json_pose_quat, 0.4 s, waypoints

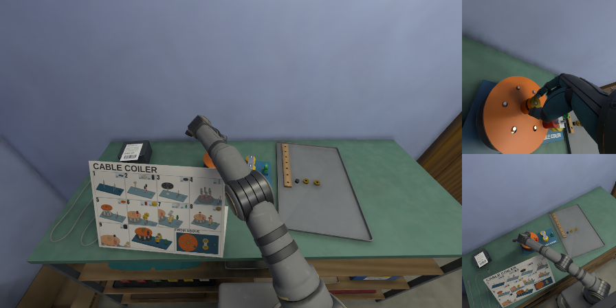R 638 193 126, 0 0 -100, 77 -64 0, 9, tips 10 24 104, 15 54 105, 5 38 52. Base. Camera 23 158 675, 74 -1 -68, -2 -100 0
{"arm": {"position": [0.638, 0.193, 0.126], "rotation": [0.002, -0.904, -0.427, 0.001], "gripper": 0.009, "thumb": [0.010, 0.024, 0.104], "index": [0.015, 0.054, 0.105], "middle": [0.005, 0.038, 0.052]}, "base": [0.000, 0.000, 0.000]}

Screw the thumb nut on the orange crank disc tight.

{"arm": {"rotation": [0.002, -0.905, -0.425, 0.002], "gripper": 0.015, "thumb": [0.010, 0.019, 0.104], "index": [0.014, 0.060, 0.105]}}
